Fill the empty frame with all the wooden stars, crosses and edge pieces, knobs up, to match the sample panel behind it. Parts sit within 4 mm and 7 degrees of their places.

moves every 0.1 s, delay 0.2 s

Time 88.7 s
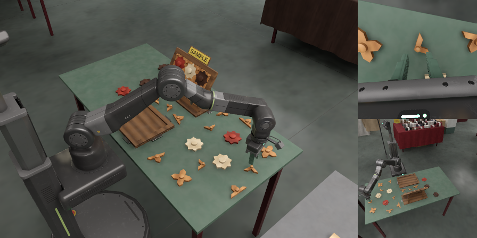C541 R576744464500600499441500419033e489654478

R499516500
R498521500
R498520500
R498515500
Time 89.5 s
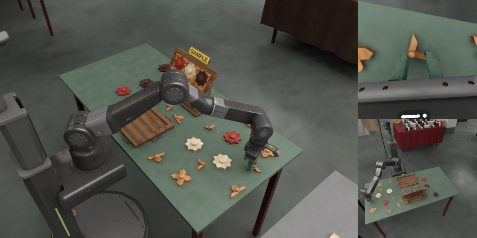C541 R575755464500600499441500419033e492658478

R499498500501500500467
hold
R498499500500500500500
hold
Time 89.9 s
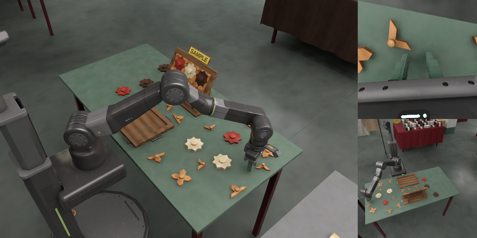C541 R576755464500600500441500419033e492658478

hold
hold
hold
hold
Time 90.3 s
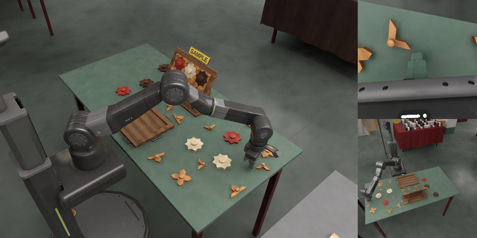C541 R575755464500600500441500419000e492658478

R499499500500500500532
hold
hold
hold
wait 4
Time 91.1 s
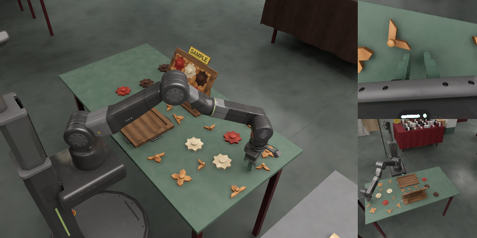C541 R575755464500600500441500419032e492659478

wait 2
R499488500
R499478500
R499480500
R499490500
R499496500
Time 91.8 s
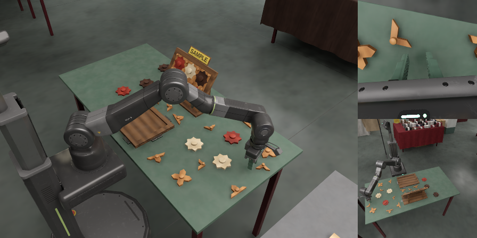C541 R575750464500600500441500419032e490656478

hold
hold
R507499503
R517499505
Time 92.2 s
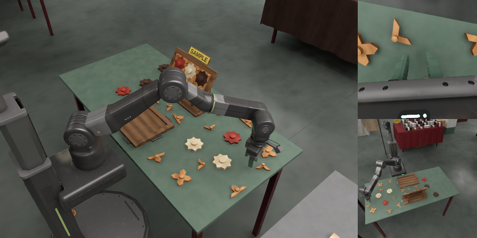C541 R576748464500600500441500419032e490656478

R524502507
R526504507
R519509505
R511513503
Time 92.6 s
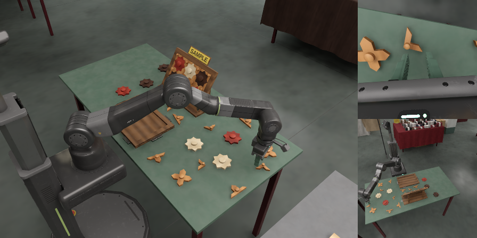C541 R585749467499600500441500419032e496668479

R504512502
R500509501
R499504500
hold
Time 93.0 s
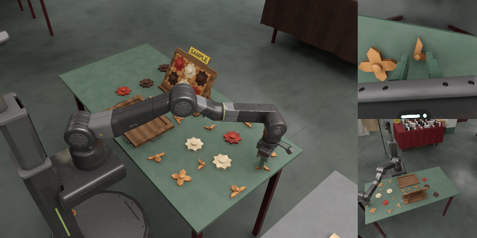C541 R588755468499600500441500419032e499675480

hold
R499499500500500500468
hold
hold
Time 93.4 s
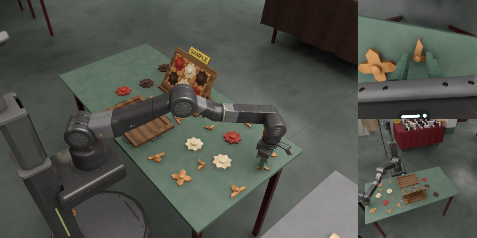C541 R589755468500600500441500419032e499675480

hold
hold
hold
hold
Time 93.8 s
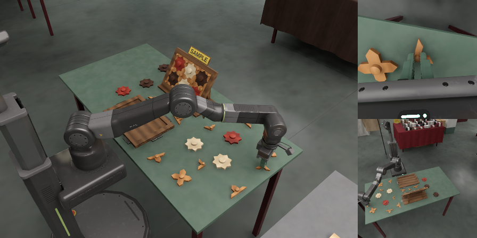C541 R589755468499600500441500419010e499675480

hold
R498485501
R495472502500499499500
R483466508500496499500
R469469515500492500500
R458477520500489500500
R452488523500488501500
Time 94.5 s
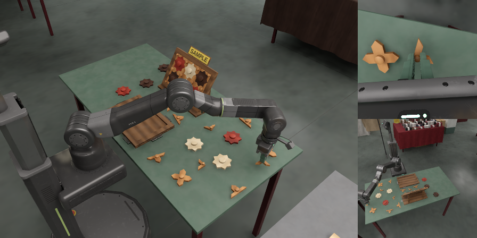C541 R582743471501600500446500416010e492660481

R450495524500487501500
R449498524500487501500
R449498524500487500500
R449498525500487500500
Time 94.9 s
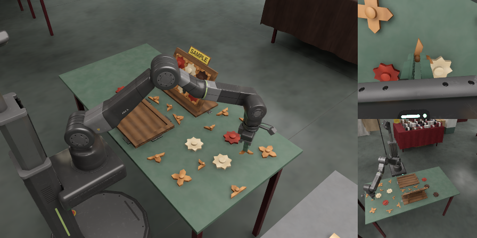C541 R561740481500600500463500407010e478639486

R449499525500487501500
R450499524500487501500
R450499524500487500500
R450499524500487500500
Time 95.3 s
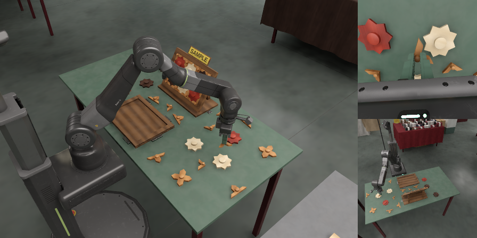C541 R539740491500600500483500402010e464627491

R449499524500487501500
R450499524500488501500
R450499525500487500500
R450499525500487500500
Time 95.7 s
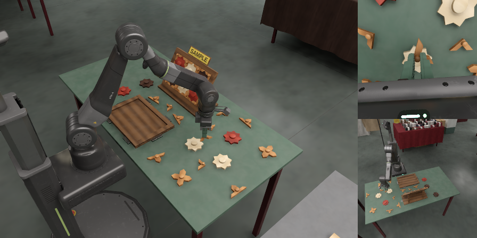C541 R520740500500600500500500400010e450618494

R449499524501487501500
R449499524501487501500
R450499524500487500500
R450499524500487500500
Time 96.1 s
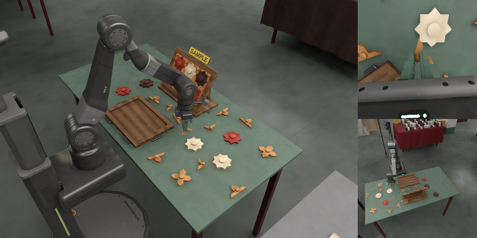C541 R495740512500600500522500403010e436612497

R450499524500487501500
R450500524501487501500
R450500524501487501500
R451499524500488500500
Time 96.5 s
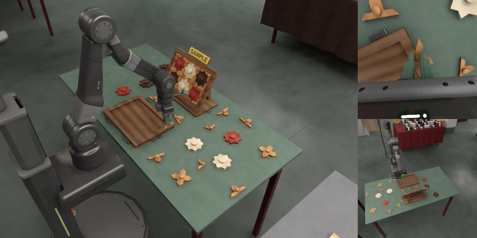C541 R473740522500600500541499409010e422608498

R451499524500488500500
R450500524501487501500
R450500525501487501500
R451499525500487501500
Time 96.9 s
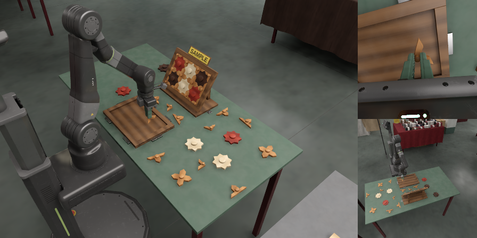C541 R451740533501600500558499419010e411605498

R451499525500487501500
R451500525501487501500
R451501525501487501500
R451503525500487501500
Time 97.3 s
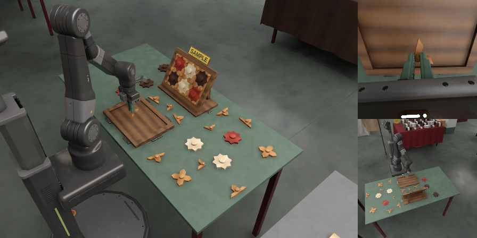C541 R432740542501600499571499430010e402605499

R455509523500488501500
R462515520501490501500
R476518513501494501500
R490518506
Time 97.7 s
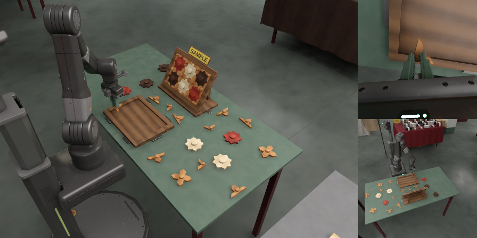C541 R411743551501600500583499444010e395606506

R498511502500499501500
R500504500
hold
hold
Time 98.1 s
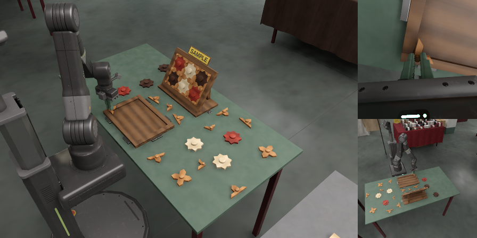C541 R407749554500600500586500448010e394609512

hold
hold
R502500500
hold
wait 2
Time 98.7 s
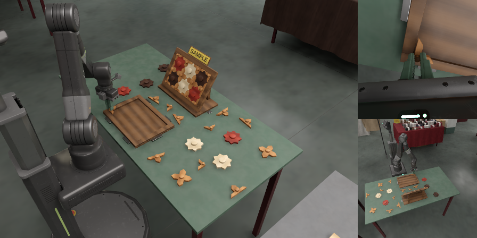C541 R407749554500600500585500448010e394609513

R501501500
R502503500
R501505500
R500507500
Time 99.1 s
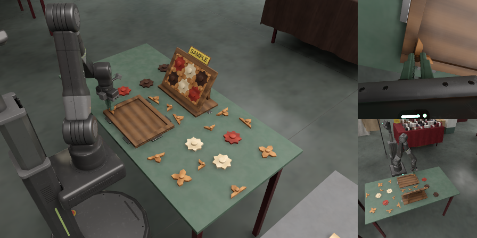C541 R408750554500600500585500448010e394609514

R499506500
R498505499
R498504499
R499503500500500500512
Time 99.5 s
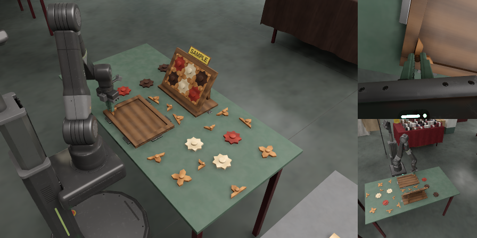C541 R407753554500600500585500448010e394610517

hold
hold
hold
hold
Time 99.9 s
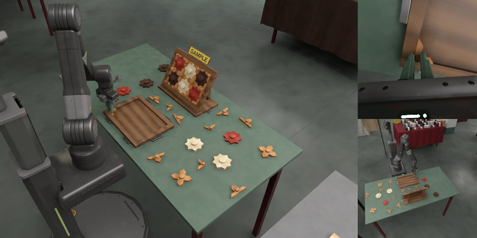C541 R407753554500600500585500448010e393611518

R500500499
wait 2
R502488499
R506477500500500500510
R522476502
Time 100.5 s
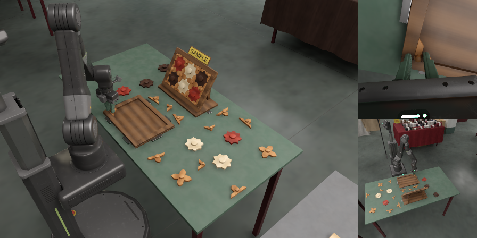C541 R407752554500600500585500448022e394610516

R538481505
R547488507
R550494507
R552498507
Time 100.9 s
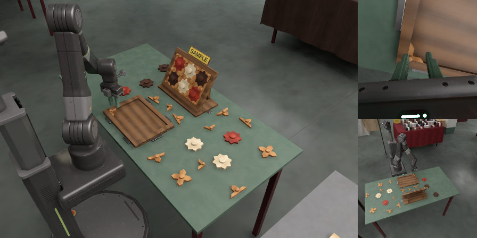C541 R418744556500600500585500448032e400608510

R553499507
R553500507
R552501507
R552500507
